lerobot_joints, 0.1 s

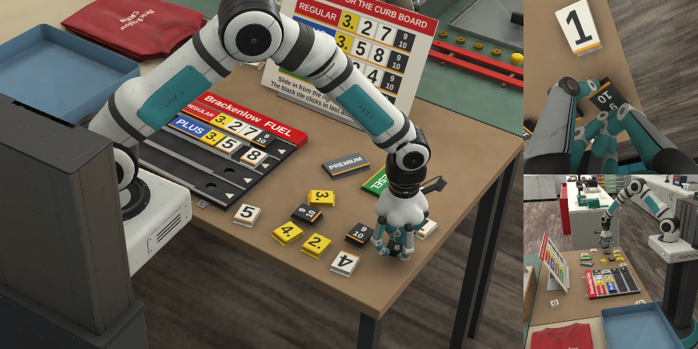R joints 51 41 98 1 40 119, 419 -432 41, 2 0 -100, -99 -17 -2, 49, tips 0 -40 149, -20 7 93, 17 24 148, -16 23 147, 13 4 121. Torso joints 665. Base. Camera -823 -895 1280, 65 42 -63, 54 -84 0
{"j1.pos": 50.6, "j2.pos": 41.1, "j3.pos": 97.8, "j4.pos": 1.0, "j5.pos": 40.2, "j6.pos": 119.1, "grip.pos": 31, "thumb_x.pos": 0.0, "thumb_y.pos": -39.9, "thumb_z.pos": 149.1, "index_x.pos": -20.1, "index_y.pos": 6.6, "index_z.pos": 92.8, "middle_x.pos": 16.6, "middle_y.pos": 24.0, "middle_z.pos": 148.0, "ring_x.pos": -16.0, "ring_y.pos": 22.8, "ring_z.pos": 147.4, "little_x.pos": 12.7, "little_y.pos": 4.4, "little_z.pos": 120.9, "t1.pos": 665.3, "forward.pos": 0.0, "left.pos": 0.0, "turn_left.pos": 0.0}

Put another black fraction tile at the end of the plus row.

{"j1.pos": 49.4, "j2.pos": 38.0, "j3.pos": 99.5, "j4.pos": 1.0, "j5.pos": 41.7, "j6.pos": 114.4, "grip.pos": 21, "thumb_x.pos": 0.0, "thumb_y.pos": -28.2, "thumb_z.pos": 145.8, "index_x.pos": -20.1, "index_y.pos": 6.3, "index_z.pos": 93.3, "middle_x.pos": 15.7, "middle_y.pos": 14.7, "middle_z.pos": 145.1, "ring_x.pos": -15.8, "ring_y.pos": 13.3, "ring_z.pos": 144.5, "little_x.pos": 14.5, "little_y.pos": 4.8, "little_z.pos": 119.0, "t1.pos": 665.3, "forward.pos": 0.0, "left.pos": 0.0, "turn_left.pos": 0.0}
